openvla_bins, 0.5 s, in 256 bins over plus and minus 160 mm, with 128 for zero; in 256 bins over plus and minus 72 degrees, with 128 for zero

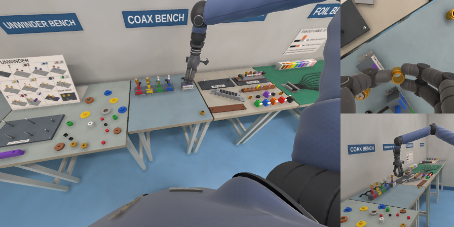R 139 -219 776, -2 69 73, -40 66 -64, 14, tips 0 -21 158, 15 16 160, -15 16 160. Base. Camera 562, 0 -64 -77

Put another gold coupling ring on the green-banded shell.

93 105 106 127 105 101 1 128 128 128 128 128 128 128 128 128 128 128 128
